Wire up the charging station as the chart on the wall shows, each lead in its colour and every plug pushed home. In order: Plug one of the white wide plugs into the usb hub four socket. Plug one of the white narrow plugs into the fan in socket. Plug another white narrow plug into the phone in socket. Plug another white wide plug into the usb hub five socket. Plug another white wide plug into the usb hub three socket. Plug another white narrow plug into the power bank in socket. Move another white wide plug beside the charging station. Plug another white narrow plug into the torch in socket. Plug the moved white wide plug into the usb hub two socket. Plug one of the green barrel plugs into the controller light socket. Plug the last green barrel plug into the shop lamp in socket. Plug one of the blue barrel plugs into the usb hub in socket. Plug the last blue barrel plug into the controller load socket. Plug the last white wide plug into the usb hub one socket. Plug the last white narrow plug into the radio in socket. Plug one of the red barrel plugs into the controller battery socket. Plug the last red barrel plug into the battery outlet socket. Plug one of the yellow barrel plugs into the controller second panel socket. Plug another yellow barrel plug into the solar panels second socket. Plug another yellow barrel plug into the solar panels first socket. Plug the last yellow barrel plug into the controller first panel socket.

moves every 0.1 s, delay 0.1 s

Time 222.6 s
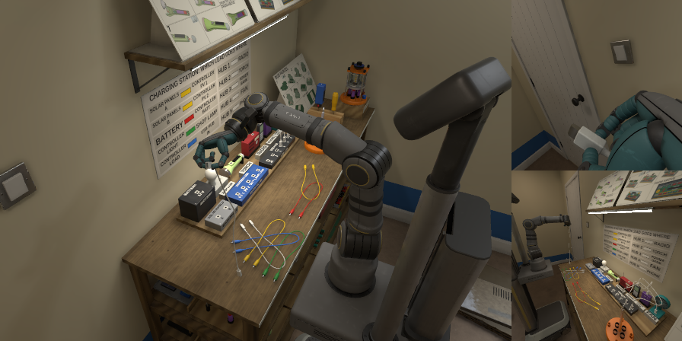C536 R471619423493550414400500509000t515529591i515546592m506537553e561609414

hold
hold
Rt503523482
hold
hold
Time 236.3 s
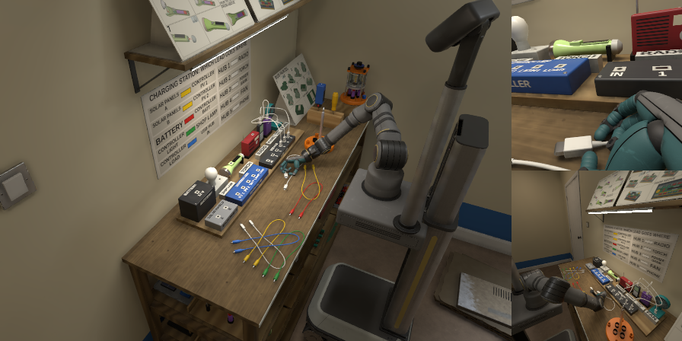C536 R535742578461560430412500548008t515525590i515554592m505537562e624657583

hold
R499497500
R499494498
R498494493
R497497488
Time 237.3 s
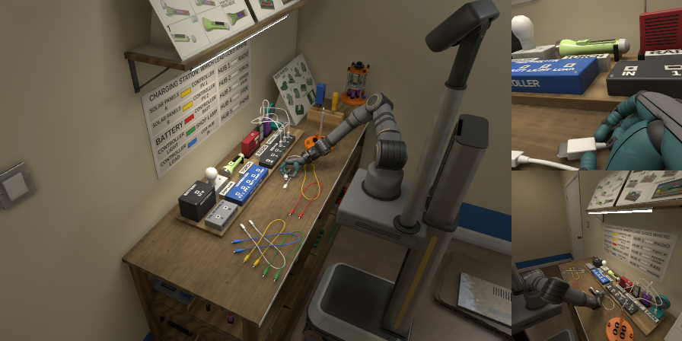C536 R534742575461560430412500548008t515524591i515554592m505537563e625657583

hold
hold
Rt499502500i500497500
Rt500504500i501495500
hold
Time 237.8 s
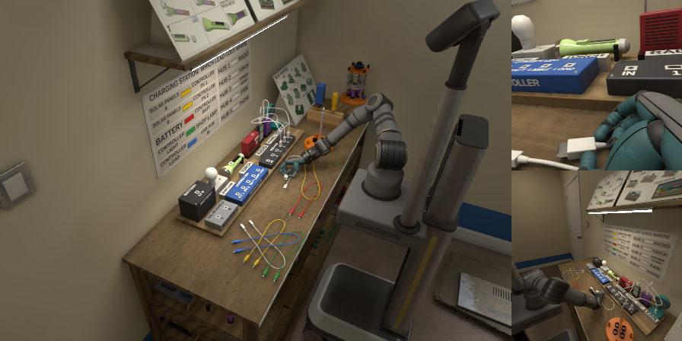C536 R534742575461560430412500548007t515525591i515553592m505537563e625657583

Rt500500499i500499499
Rt500505497i501494497m500500499
Rt501509495i502490494m500500497
Rt501512494i503487493
Rm500500497
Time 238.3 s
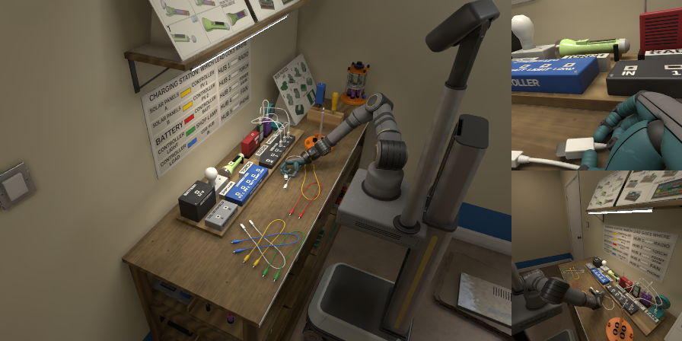C536 R534742575461560430412500548005t515527590i515552592m505537561e625657583

Rt501511495m500500497
Rt500508497i498491495
Rt500505498i496494497m500500497
R499498500
R499494500t501506497i500493496m500500498
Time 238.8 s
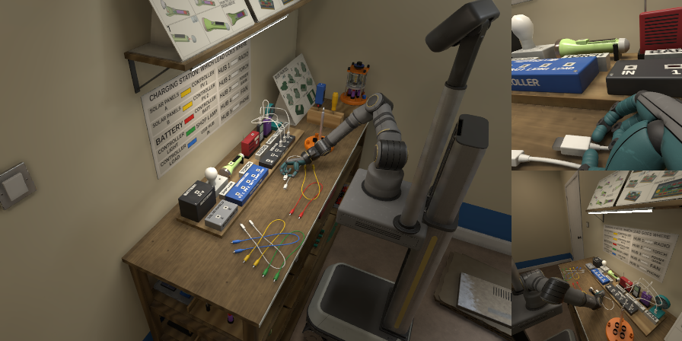C536 R534742575461560430412500548004t515528590i516551592m505537556e625658583

R499487500t501508497i502492496m500500498
R500480500t500504499i500496499m500500498
R500471500t500504499i500497499m500501498
R500466500t499499503i499500503m500500508
R500466500t499501503i500499503
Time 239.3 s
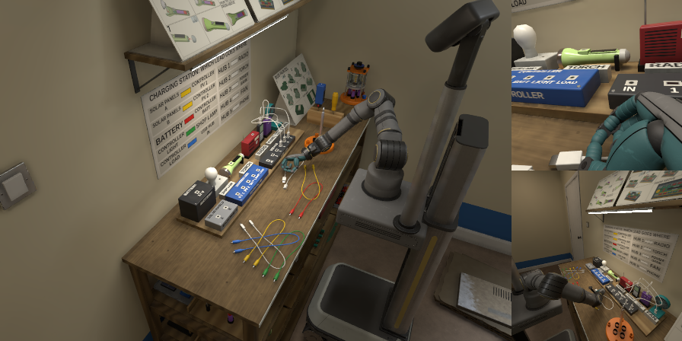C536 R534735575461560430413500548000t515534588i516544589m505537554e625652581

R500477500t499502502i500498502
R499488500t500504500
Rt501504497i501495497m500501500
Rt501502498i501497498m500500497
R500500500
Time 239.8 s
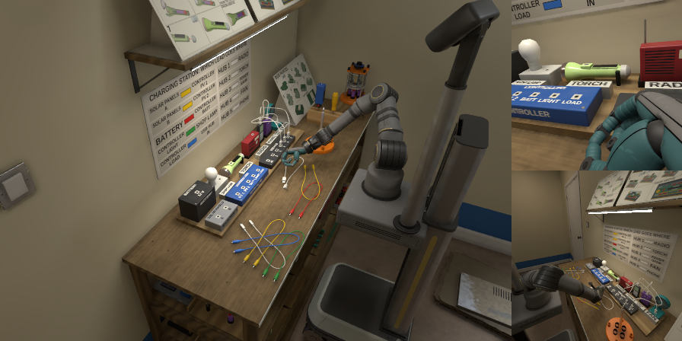C536 R534728575461560430413500548000t515535590i516543592m505537562e626645578

R500500500t500502499m500500497
Rm500500498
Ri500498499
Rm500500499
R500500498500498500500t501501499i500499499
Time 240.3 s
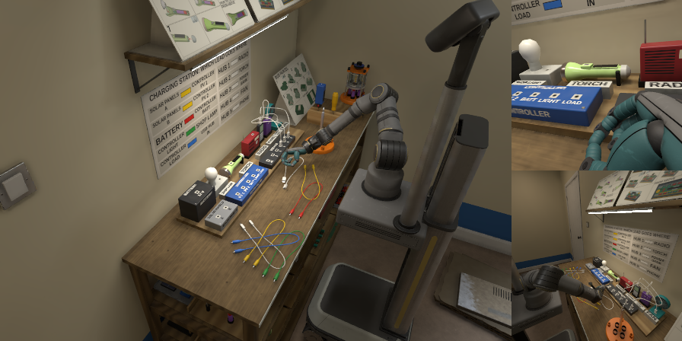C536 R534728575461560430412500548000t514534590i517543591m505537558e626645578

R502501493500495500500t500496500i499505500m500500502
R504502487500491500500t500490501i499511501m500500504
R506503482500488500500t499488501i498513501m500500505
R506503481500487500500m500500503
R505503484500488499500t500495500i499505500
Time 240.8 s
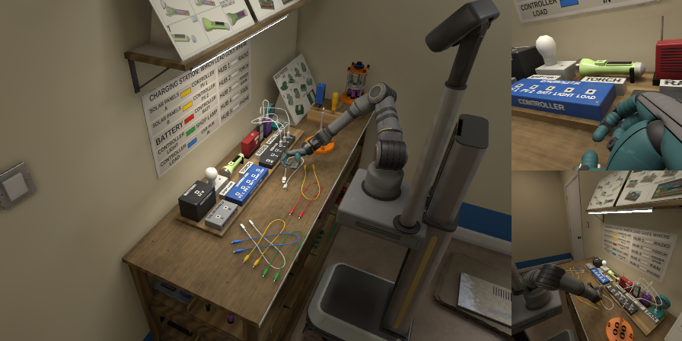C536 R535728571468560426408500539008t514525591i515554592m505537562e624644578

R504502488500491500500
Ri500500499
hold
hold
hold
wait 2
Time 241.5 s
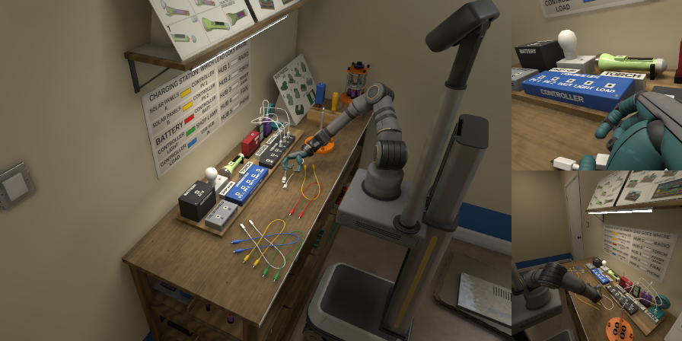C536 R537729567476560424405500530012t514522591i515557591m505537562e621644578

R495506492500501499500
R491513484500502499500
R486521474500503500500
R485526470500504500500
R487529474
R492528482
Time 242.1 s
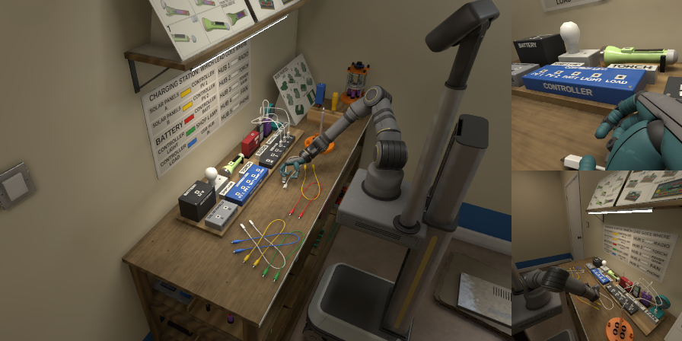C536 R533735560474560424405500533012t514522591i515557591m505537562e621650580

R496521491501501500500
R498514497
R499507500
hold
hold
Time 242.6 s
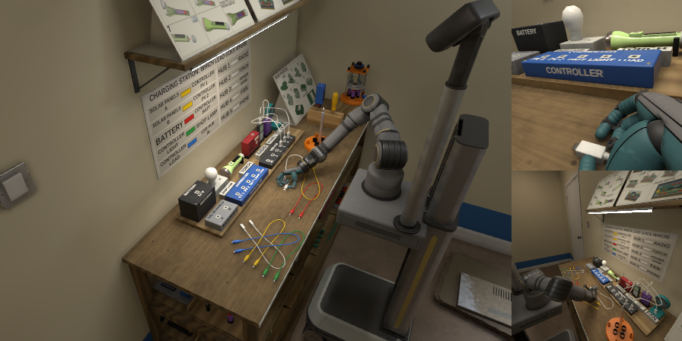C536 R531743555472560425406499534012t515522591i515557591m505536562e621658583

hold
R500503500t499500500
R500500500
R500496500
R503496501
R506497502
R506502502
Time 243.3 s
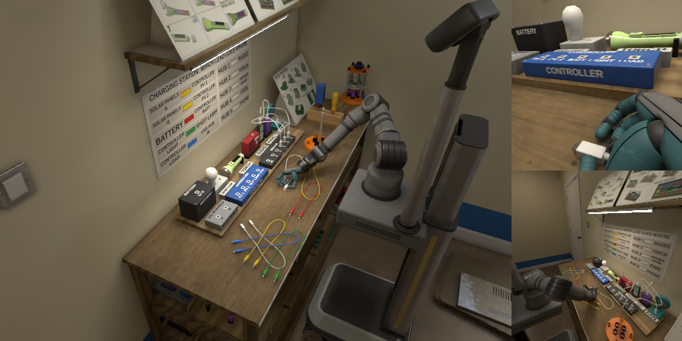C536 R531742555473561425406500534012t514522590i515557591m505537562e621658583

R503506501
R501506500
hold
hold
Rt500503500i500498500
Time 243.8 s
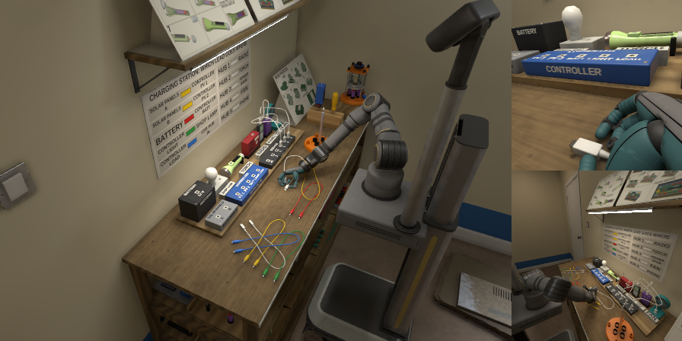C536 R533743556472561425406499534012t515522590i515557591m505537562e622658583

Rt500505500i500495500
hold
Ri501495500
Rt499497500i500495500
Ri500495500
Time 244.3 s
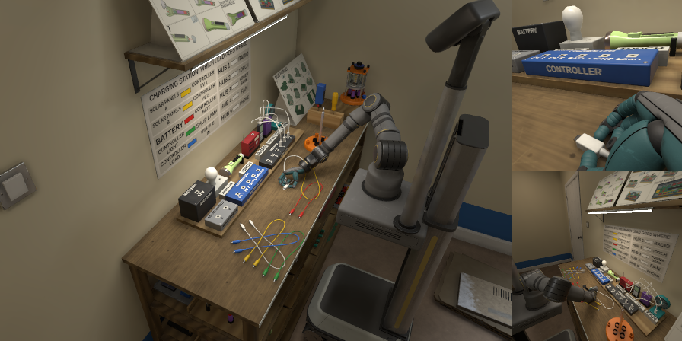C536 R533743556472561426406499534006t515526591i515552592m505537562e622658583

Rt499498500i500499500
Rt500505498i501496497m500500499
Rt501511496i502492495m500500497
Rt501513495i502489494
Ri502490495
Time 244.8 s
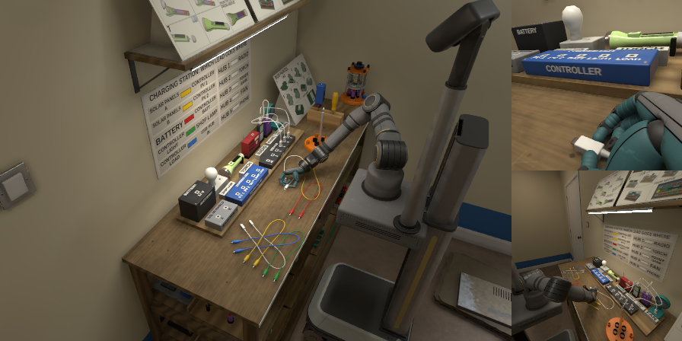C536 R533743556472561426406499534004t515526590i516548590m505537561e622658583

Rt501512495m501500497
Ri502490494
Rt501513494i499489494
Rm500500498
R500501500
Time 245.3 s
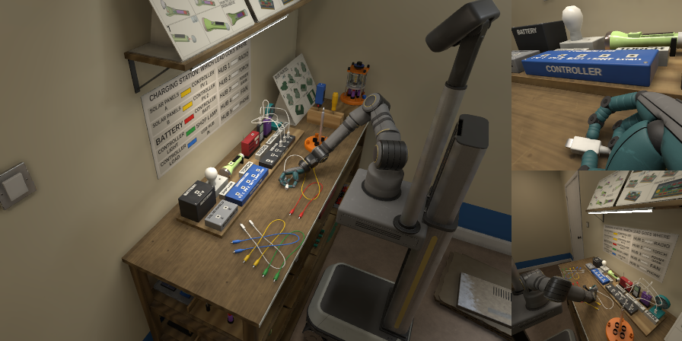C536 R533743556472561426406499534004t515526590i521547591m505538559e622658583

R500498500
R500490500t501514494i498489493m501500498
R500481500
R500471500t502510496i499492495m500500498e505476492
R499465500t502507497i500493496m500500498
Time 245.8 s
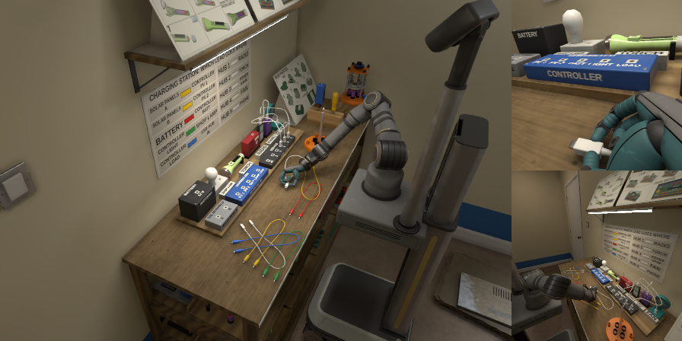C536 R533739556473561425406500534004t513527591i516548592m505539557e622655582

R500467499m500500498
R500472500t502508497i500492496m500500498
R500483500t502510496i502491495
Rt502508497i502492496m500499498
Rt501507497i500493496
